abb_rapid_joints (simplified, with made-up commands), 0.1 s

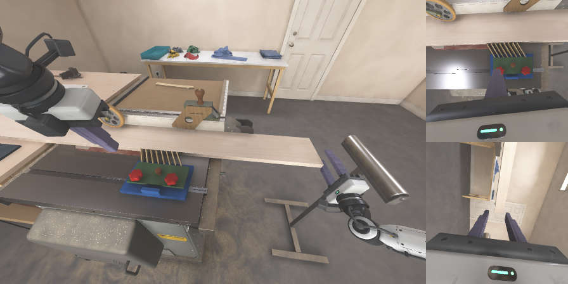R joints 44 77 -99 104 -64 -64 55, 521 -453 929, 99 -12 0, 0 0 100, 48. L joints 98 64 -69 127 93 -102 63, 408 260 1113, 31 0 -95, 0 -100 0, 0. Torso joints 400. Base. Head 0 44. Camera 152 0 1373, 72 0 -69, 0 -100 0
T_ROB_R: MoveAbsJ [44.0,77.1,-99.2,104.2,-64.0,-63.9,55.4], v10, fine, tool0;
T_ROB_R: g_MoveTo 47.9;
T_ROB_L: MoveAbsJ [97.7,63.9,-69.3,126.7,93.2,-101.7,62.6], v10, fine, tool0;
T_ROB_L: g_MoveTo 0.0;
Set_torso [400.4];
Set_base [0.0,0.0,0.0];
Set_head [0.0,44.0];

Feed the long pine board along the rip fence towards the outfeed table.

T_ROB_R: g_MoveTo 7.9;
T_ROB_L: g_MoveTo 0.4;
Set_base [0.0,0.2,0.0];
Set_head [0.1,43.9];
